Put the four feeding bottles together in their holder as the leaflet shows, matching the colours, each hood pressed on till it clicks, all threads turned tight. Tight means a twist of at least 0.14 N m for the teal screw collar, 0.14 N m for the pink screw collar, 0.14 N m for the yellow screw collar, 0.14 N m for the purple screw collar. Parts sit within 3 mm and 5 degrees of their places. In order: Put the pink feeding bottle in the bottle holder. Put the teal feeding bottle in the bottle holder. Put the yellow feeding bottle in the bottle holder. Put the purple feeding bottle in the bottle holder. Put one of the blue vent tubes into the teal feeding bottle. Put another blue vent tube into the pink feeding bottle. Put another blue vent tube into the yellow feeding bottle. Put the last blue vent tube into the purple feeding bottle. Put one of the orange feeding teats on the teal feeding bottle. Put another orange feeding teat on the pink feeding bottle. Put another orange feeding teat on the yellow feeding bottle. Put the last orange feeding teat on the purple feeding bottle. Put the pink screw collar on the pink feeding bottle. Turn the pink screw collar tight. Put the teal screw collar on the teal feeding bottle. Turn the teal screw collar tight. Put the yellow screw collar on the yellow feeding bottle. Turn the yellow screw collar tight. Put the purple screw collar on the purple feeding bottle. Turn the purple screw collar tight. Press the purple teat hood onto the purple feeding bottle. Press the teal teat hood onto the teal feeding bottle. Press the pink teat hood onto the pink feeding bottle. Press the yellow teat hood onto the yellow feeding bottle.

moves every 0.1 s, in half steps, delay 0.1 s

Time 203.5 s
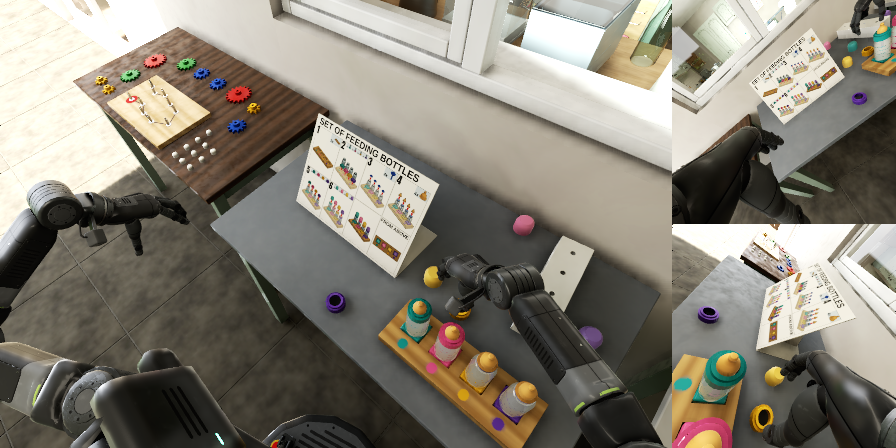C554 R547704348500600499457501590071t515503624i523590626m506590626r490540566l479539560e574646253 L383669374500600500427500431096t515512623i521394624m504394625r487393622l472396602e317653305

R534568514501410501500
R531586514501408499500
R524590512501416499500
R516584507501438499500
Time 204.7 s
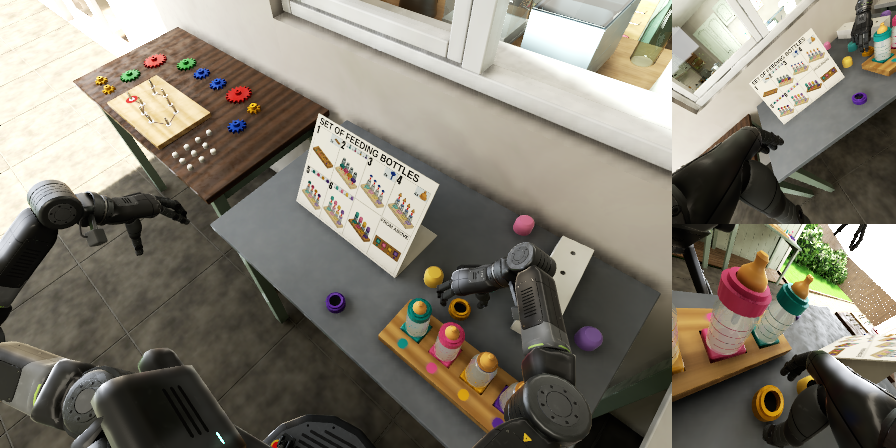C554 R555729352500600500402500521071t515503624i523590626m506589626r490540566l479539560e562669277 L383669374500600500427500431096t515512623i521394624m504394625r487393622l472396602e317653306

R501546499t500505500m500495500
R501546499t500504500i500496500m500495500
R503532500t500504500m500494500
R501518499t500504500i500496500m500494500
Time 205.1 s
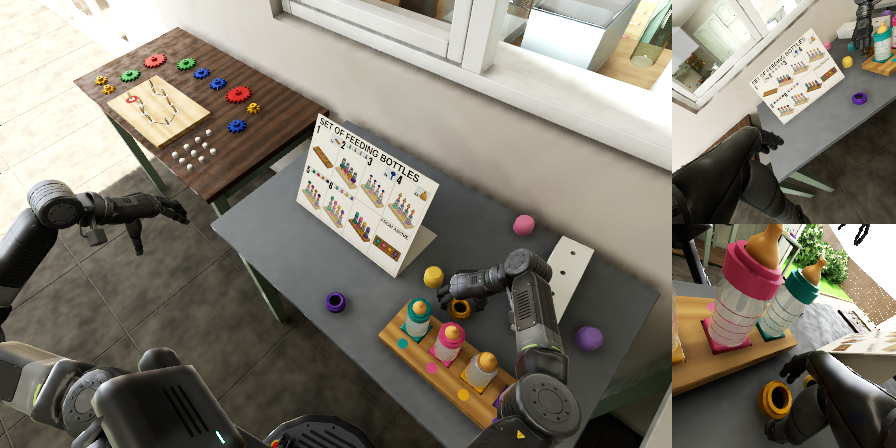C554 R555736352500600500402500521060t515509624i523586626m506583626r490540566l479539560e560672279 L383669374500600500427500431096t515512623i521394624m504394625r487393622l472396602e317653306

Rt500504500i500496500m500494499
Rt500504500i500496500m500494499
Rt500504500i500495500m500494500
Rt500499500i500495500m501500500
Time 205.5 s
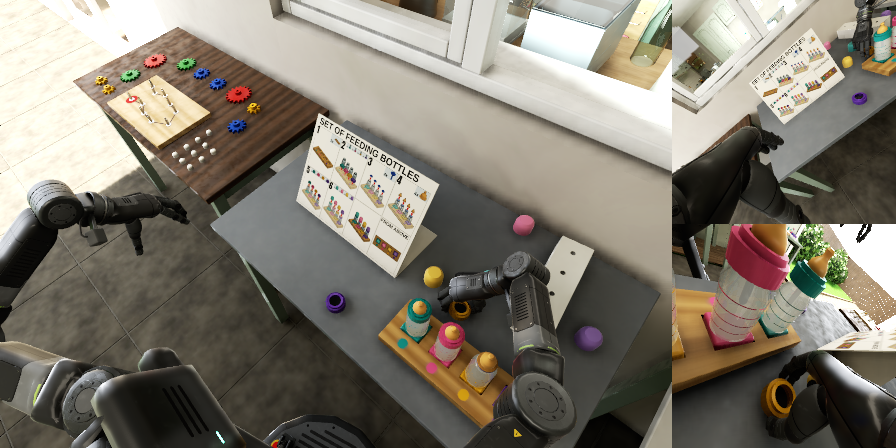C554 R555738352500600500402500522050t515513624i523580626m506576625r490540566l479539560e559673279 L383669374500600500427500431096t515512623i521394624m504394625r487393622l472396602e317653306

Ri500495500m500501500
Ri500494500
Rt500502500i500499500m500498500
Rt501512499i500496499m500494499r500501499l500500499
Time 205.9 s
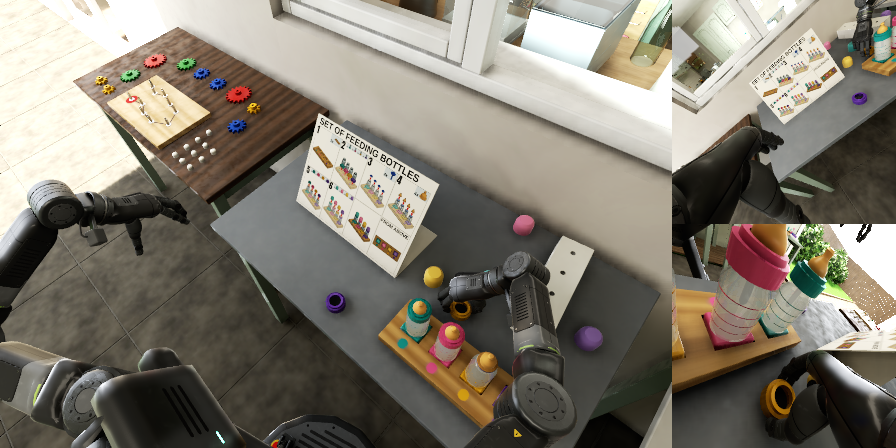C554 R555738352500600500402500522049t515511624i523575626m506576626r490540566l479539560e559673279 L383669374500600500427500431096t515512623i521394624m504394625r487393622l472396602e317653306

Rt501521497i500493498m500491497r500500497l501500497
Rt502524496i499489498m500490497
Rt501522496r500500497
Rt502523496i499488498m500488497r500500497l501500498
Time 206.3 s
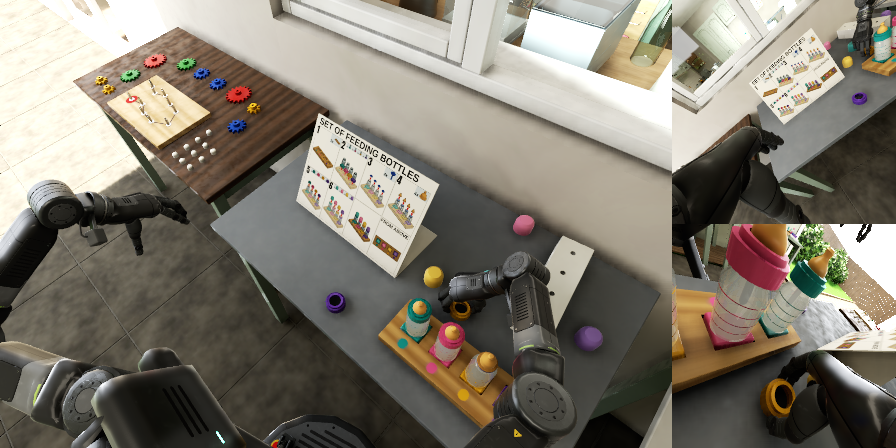C554 R555738352500600500402500522045t515514624i524575625m506574625r490540564l479539557e559673279 L383669374500600500427500431096t515512623i521394624m504394625r487393622l472396602e317653306

Rl500500498
Rr500500497l500500498
Rm499489497r500500497l500500498
hold
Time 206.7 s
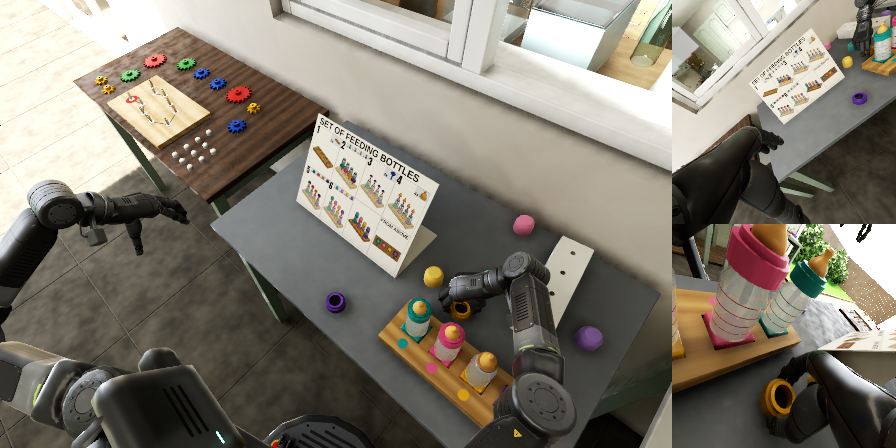C554 R555738352500600500402500522045t515514624i524575625m507574625r490540560l479539555e559673279 L383669374500600500427500431096t515512623i521394624m504394625r487393622l472396602e317653306

R501500499r500501498l500501498
R501484499500498500500
R501462499500496500500e511468500
R503426500500486500500r500501498l500501498
